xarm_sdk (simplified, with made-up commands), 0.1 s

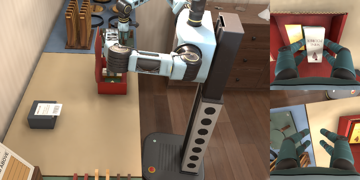R 418 -293 962, 1 -9 -100, -5 99 -9, 26, tips 19 -21 131, 19 21 131, -19 21 131, -19 -21 131. L 431 -15 926, 0 0 -100, -15 99 0, 39, tips 19 27 131, 19 -29 131, -19 -28 131, -19 28 131. Base. Camera 198 1117 1803, 7 -75 -66, -99 -13 5
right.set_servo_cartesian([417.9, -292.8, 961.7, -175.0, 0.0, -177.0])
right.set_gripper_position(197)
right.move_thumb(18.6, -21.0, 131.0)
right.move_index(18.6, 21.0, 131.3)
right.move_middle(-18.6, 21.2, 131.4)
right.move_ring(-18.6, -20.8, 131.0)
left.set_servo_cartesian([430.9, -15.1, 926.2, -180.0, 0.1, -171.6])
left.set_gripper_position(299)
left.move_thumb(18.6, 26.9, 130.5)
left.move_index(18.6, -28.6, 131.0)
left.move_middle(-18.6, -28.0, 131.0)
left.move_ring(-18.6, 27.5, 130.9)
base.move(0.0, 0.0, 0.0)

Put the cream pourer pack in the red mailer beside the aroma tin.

right.set_servo_cartesian([418.1, -292.5, 961.7, -174.9, 0.1, -177.0])
right.set_gripper_position(196)
right.move_thumb(18.6, -20.6, 131.2)
right.move_index(18.6, 20.9, 131.3)
right.move_middle(-18.6, 21.1, 131.4)
right.move_ring(-18.6, -21.6, 131.2)
left.set_servo_cartesian([433.9, -14.0, 881.6, -179.8, 0.2, -171.6])
left.set_gripper_position(185)
left.move_thumb(18.5, 18.7, 128.9)
left.move_index(18.6, -15.0, 127.7)
left.move_middle(-18.6, -14.1, 128.0)
left.move_ring(-18.6, 14.6, 128.0)
